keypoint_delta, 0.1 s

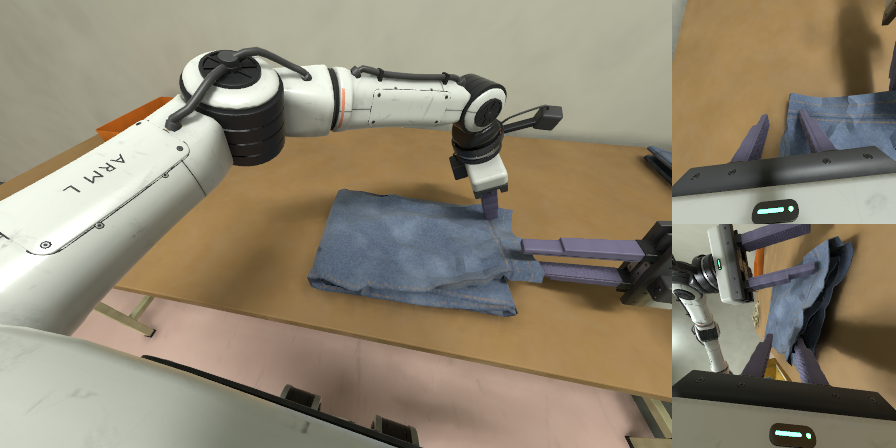R 310 305 203, -89 32 33, 30 95 -11, 42. L 330 332 366, 55 82 13, -6 20 -98, 57. Base. Head 15 48. Camera 1183, 0 74 67, 100 0 0

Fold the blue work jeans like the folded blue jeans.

R514495496496488501504512499 L500502505506497511501492510 B500500500 E499500
